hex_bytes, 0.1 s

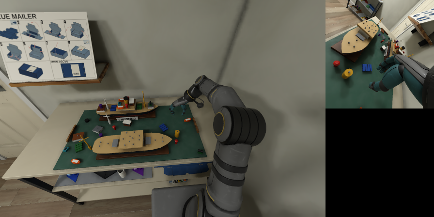R 86 500 486, 3 100 -1, -99 3 12, 38, tips 13 14 105, 17 64 105, 4 64 105. Base. Head -5 44. Camera 645, 0 69 72, 100 0 0

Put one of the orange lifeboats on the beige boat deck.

74679E8897ED7FF9B387F800800800800800800800800800800800800800800
